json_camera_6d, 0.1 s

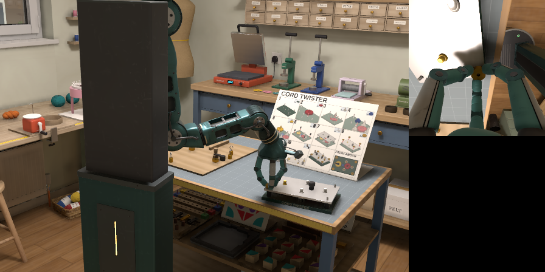R 217 156 1541, -2 96 29, -90 12 -43, 18, tips 0 -15 151, 16 9 152, -15 9 152. Base. Camera 651, 2 -96 -29
{"arm": {"position": [0.217, 0.156, 1.541], "rotation": [0.443, 0.268, -0.855, -0.896, 0.115, -0.428], "gripper": 0.018, "thumb": [0.000, -0.015, 0.151], "index": [0.016, 0.009, 0.152], "middle": [-0.015, 0.009, 0.152]}, "base": [0.000, 0.000, 0.000]}

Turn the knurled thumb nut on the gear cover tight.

{"arm": {"position": [0.216, 0.156, 1.539], "rotation": [0.437, 0.268, -0.858, -0.899, 0.111, -0.424], "gripper": 0.005, "thumb": [0.000, -0.014, 0.151], "index": [0.014, 0.008, 0.151], "middle": [-0.014, 0.007, 0.151]}, "base": [0.000, 0.000, 0.000]}
